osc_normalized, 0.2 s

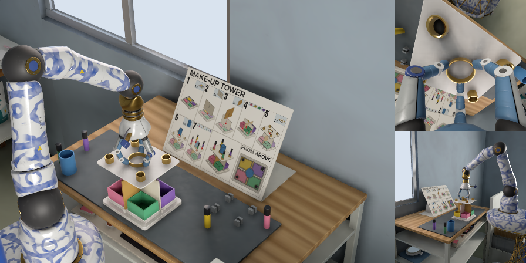R 436 -37 985, 0 0 -100, 26 97 0, 51, tips 0 -33 146, 29 17 146, -29 17 146. Base. Camera -797 -888 2119, 72 38 -58, 45 -89 -3

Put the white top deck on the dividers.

[-0.001, -0.006, -0.063, 0.004, 0.013, -0.014, 0.49, 0.000, 0.000, 0.000, 0.000, 0.000, 0.000, 0.000, 0.000, 0.000, 0.000, 0.000, 0.000]
